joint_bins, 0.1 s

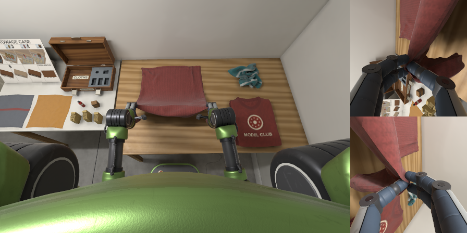R joints -9 -22 124 -2 -88 8, 450 -183 263, 80 1 -59, 59 0 80, 0, tips 0 -9 145, 12 2 146, -12 3 147. L joints -1 -23 125 0 -88 1, 447 216 263, 80 0 -59, -59 0 -80, 0, tips 0 6 145, 12 -7 146, -12 -6 146. Torso joints 841. Base. Head 0 68. Camera 88 0 1021, 37 0 -93, 0 -100 0

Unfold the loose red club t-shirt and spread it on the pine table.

127 124 127 128 130 129 0 128 128 128 128 128 128 128 128 128 128 124 127 128 130 128 0 128 128 128 128 128 128 128 128 128 128 128 128 128 128 128
